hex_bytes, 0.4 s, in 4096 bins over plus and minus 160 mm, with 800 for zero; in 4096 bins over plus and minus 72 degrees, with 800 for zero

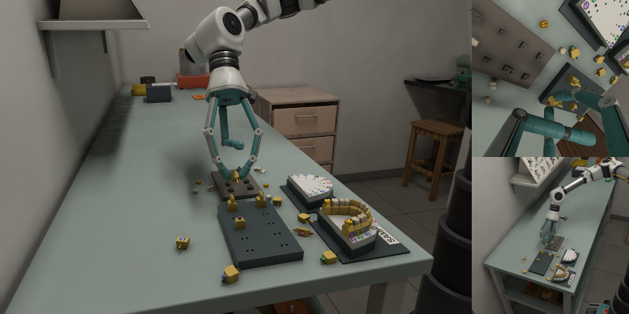R -8 249 567, 8 84 -53, 31 -53 -79, 41, tips 0 53 154, 13 5 200, -12 5 200. Base. Camera 311, 0 36 93, 100 1 0

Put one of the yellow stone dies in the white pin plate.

BE79047A2B5E8216F2DA8800800800800800800800800800800800800
